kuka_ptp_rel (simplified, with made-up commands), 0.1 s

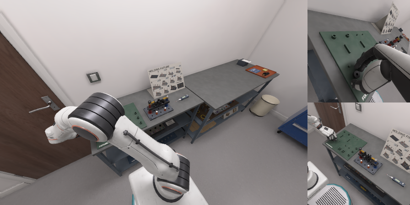R joints -46 33 98 -61 78 106, 536 297 34, -1 -1 -100, 51 -86 0, 38, tips 21 37 177, 33 97 178, 9 97 178, -14 57 93, -30 55 85. Torso joints 525. Base. Head -28 45. Camera 14 120 745, 63 -34 -70, -47 -88 0

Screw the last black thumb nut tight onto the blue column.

GRIP(35.5)
SET_thumb({thumb_x -0.1, thumb_y 3.0, thumb_z 0.0})
SET_index({index_x -0.7, index_y -2.5, index_z -0.4})
SET_middle({middle_x 0.0, middle_y -1.9, middle_z 0.3})
